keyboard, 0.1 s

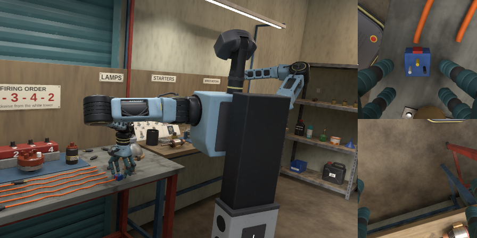R 325 224 1473, 0 100 0, -91 0 -41, 112, tips 19 -66 131, 19 66 131, -19 66 131, -19 -66 131. L -218 478 1148, 0 100 0, -89 0 46, 48, tips 18 31 131, 19 -33 131, -19 -33 131, -19 33 131. Base. Camera 507, 2 18 98, 100 -9 0

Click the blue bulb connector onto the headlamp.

L> f1 x21 thumb 0 -4 0 index 0 3 0 middle 0 4 0 ring 0 -4 0
